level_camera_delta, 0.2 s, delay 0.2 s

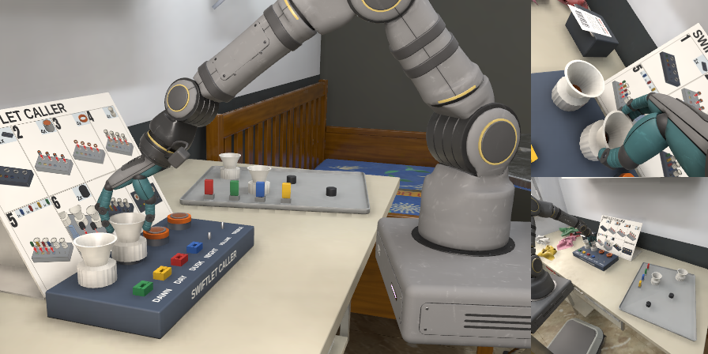R -208 295 861, 3 100 5, -100 3 3, 42, tips 13 14 104, 21 68 106, 5 69 105. Base. Camera 395, 0 24 97, 100 -1 0

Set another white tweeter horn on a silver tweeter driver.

R496496501503608501484t500503500i499495499m500494499 B500500500
